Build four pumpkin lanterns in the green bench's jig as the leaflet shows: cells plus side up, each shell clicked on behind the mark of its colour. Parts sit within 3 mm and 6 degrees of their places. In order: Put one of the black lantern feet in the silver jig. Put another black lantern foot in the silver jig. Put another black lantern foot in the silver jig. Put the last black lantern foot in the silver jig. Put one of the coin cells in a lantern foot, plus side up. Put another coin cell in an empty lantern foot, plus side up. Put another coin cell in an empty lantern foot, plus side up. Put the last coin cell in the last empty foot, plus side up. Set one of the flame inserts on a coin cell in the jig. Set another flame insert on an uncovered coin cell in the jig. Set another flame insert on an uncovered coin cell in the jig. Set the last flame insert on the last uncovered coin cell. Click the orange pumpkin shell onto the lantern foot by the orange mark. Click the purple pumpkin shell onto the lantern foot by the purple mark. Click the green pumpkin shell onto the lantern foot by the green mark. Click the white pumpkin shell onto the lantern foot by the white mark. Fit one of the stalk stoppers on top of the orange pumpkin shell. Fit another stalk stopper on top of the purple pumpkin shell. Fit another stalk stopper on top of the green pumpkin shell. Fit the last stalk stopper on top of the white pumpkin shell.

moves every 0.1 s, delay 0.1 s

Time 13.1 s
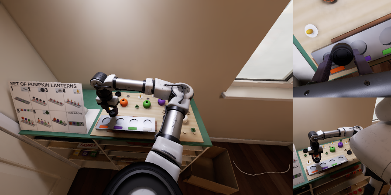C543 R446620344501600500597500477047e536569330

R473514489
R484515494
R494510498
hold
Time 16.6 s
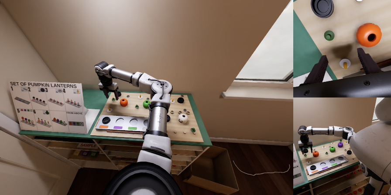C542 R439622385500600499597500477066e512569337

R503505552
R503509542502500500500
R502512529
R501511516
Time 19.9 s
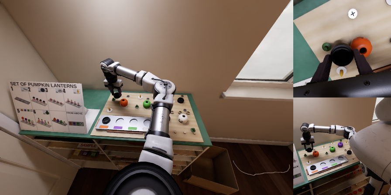C542 R446619383500600501597500477049e519569335

R514501445
R514500445498500500500
R514501445
R513503446
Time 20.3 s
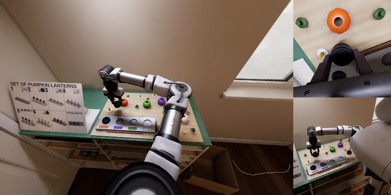C542 R452619361500600501597500477049e534568331

R512507449
R511511455
R508514469
R505515482
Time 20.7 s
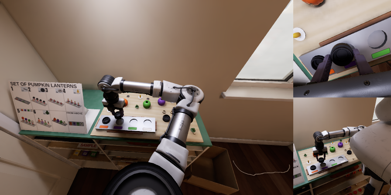C542 R457623340500600501597500477049e546569325

R501511492e504510499
hold
hold
hold
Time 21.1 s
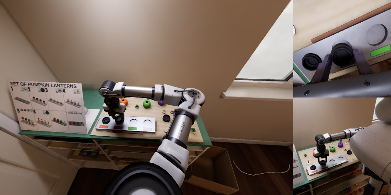C542 R458626338500600500597500477049e546572325

R500502501
R501505502
R501508502
R500510501
R500511500
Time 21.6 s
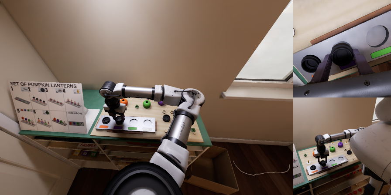C542 R458627339500600500597500477049e546572325

R500510499
R500508500
R500507501
hold
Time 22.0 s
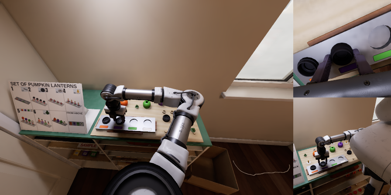C542 R458631339500600500597500477049e546574325

hold
R500501501
R500496500
R500492500
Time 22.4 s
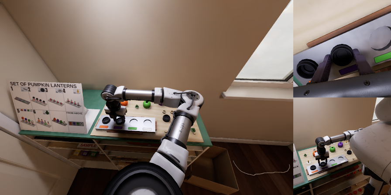C542 R458632339500600500597500477048e546575325

R500489500
R500488500
R500489500
R500492500
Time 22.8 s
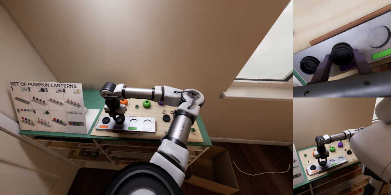C542 R458627339500600500597500477048e546572325

R500495500
hold
hold
hold
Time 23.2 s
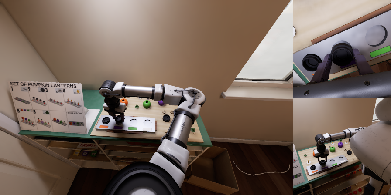C542 R458626339500600500597500477048e546571325

R500502500
R500505500
R500508500
R500510500
R500511500
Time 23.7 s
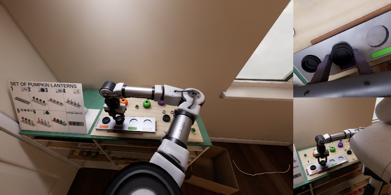C542 R458628339500600500597500477048e546572325

R500510500
R500508500
R500506500
hold
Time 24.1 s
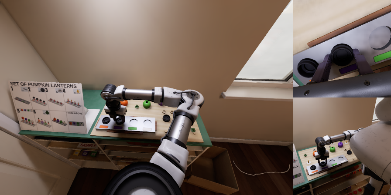C542 R458632339500600500597500477048e546574325

hold
R500502500500500500510
hold
hold
hold
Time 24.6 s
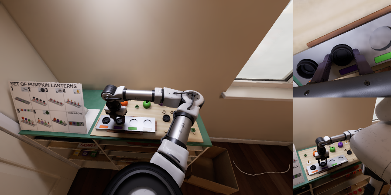C542 R458632339500600500597500477049e547574325

R500501500
hold
R501498500
R503490500
R507482501500500500507
